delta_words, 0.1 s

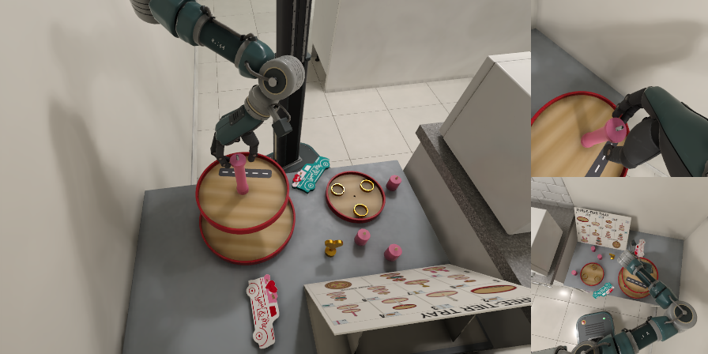R -78 513 418, 0 100 0, -99 0 -16, 40, tips 16 17 125, 24 72 126, 7 72 126, -10 42 58, -22 41 53. Base. Camera 1579, -2 81 58, 100 3 0

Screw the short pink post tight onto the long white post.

R right 0 ccw 27 open 5t499500500i499505500m500504500r500500502l500499503 B500500500
